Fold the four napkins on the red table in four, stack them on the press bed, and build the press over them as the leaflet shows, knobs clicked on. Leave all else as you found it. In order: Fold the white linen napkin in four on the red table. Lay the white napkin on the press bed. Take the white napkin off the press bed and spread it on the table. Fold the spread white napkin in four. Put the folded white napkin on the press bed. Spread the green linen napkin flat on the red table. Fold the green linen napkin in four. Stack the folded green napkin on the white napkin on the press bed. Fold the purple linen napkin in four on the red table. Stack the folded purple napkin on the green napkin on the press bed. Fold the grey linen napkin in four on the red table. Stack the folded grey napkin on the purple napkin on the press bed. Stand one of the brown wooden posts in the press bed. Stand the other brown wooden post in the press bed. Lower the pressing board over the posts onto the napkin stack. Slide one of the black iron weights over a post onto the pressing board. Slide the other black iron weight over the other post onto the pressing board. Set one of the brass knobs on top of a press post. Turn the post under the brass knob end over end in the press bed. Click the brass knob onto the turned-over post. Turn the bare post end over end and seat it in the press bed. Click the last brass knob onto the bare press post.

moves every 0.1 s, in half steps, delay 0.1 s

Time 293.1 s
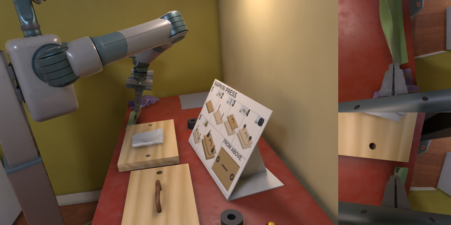C521 R445624575472596498404472496002e502522510 L443623632472596499404472496002e382539657

R538528500501500516500 L538528500501500515500e573522466
R537530498501500516500 L538528500499500515500e574518464
R538530500500500517500 L537530498499500515500
R535534498500500517500 L535532498501500516500
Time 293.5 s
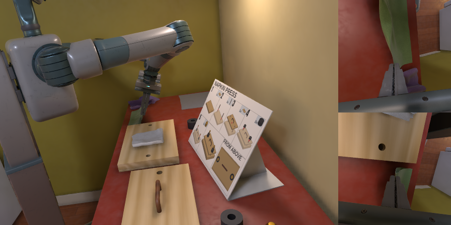C521 R451629575463593498407463496002e506531505 L449629632464593498407463496002e394543652

R535532498499500515500 L535532498501500516500
R534534499501502515500 L535534498501500516500
R535534498501502515500 L533534497501500515500
R534534499501500516500 L534532499501500515500
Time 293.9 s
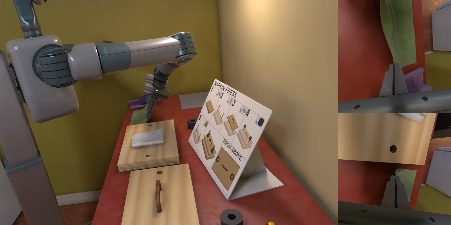C521 R457635575455589498411455497002e508540501 L455635633455589498411455496002e405548644

R532532500499500515500 L531530498501502515500
R529530498500500513500 L529528498500502513500
R523524499499500511500 L523524499501502510500
R516516499501500508500 L515518499501500508500
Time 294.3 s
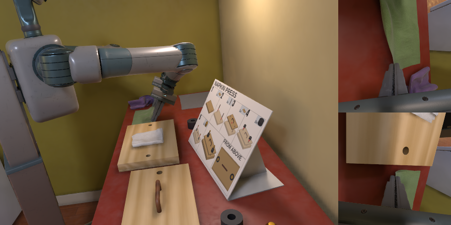C521 R463640575448585498415448497002e507548499 L460640633448585498415448497002e415553635

R508508499
L502502499
hold
hold
